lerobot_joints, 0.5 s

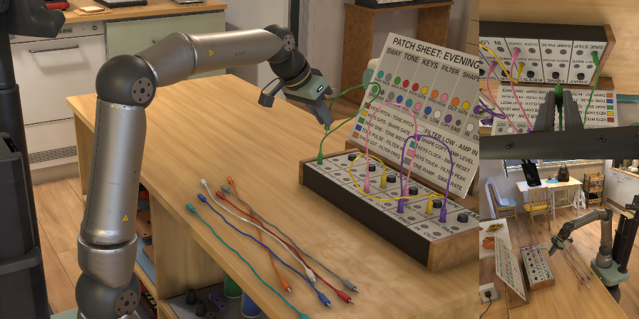R joints -18 5 -4 89 -12 52 13, 589 105 207, 58 -2 -81, -8 99 -8, 11. Torso joints 269. Base. Camera -234 -982 677, 45 80 -39, 87 -49 0
{"j1.pos": -18.0, "j2.pos": 5.1, "j3.pos": -3.6, "j4.pos": 88.8, "j5.pos": -11.8, "j6.pos": 52.1, "j7.pos": 12.6, "grip.pos": 10, "t1.pos": 269.3, "forward.pos": 0.0, "left.pos": 0.0, "turn_left.pos": 0.0}

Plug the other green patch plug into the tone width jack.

{"j1.pos": -18.1, "j2.pos": 10.9, "j3.pos": -4.5, "j4.pos": 100.2, "j5.pos": -20.5, "j6.pos": 26.8, "j7.pos": 29.4, "grip.pos": 0, "t1.pos": 269.4, "forward.pos": 0.0, "left.pos": 0.0, "turn_left.pos": 0.0}
